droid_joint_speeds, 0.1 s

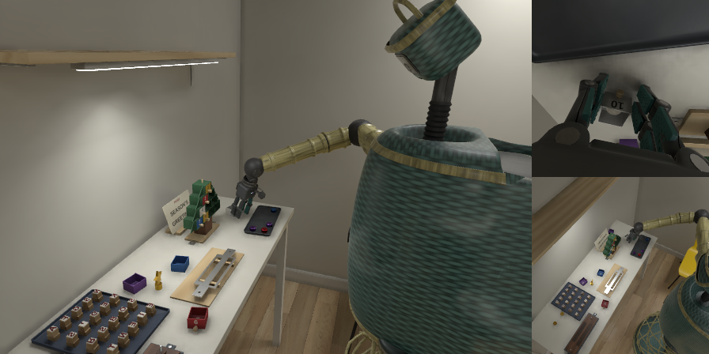R joints 95 69 68 106 -109 -62 58, 745 -463 29, 30 -7 -95, 24 97 0, 47. Torso joints 664. Base. Camera 106 846 722, 35 -87 -34, -92 -38 3

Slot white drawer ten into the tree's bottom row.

[0.15, 0.04, 0.01, 0.08, 0.09, -0.14, -0.03, 0.62, 0.001, 0.000, 0.000, 0.00]
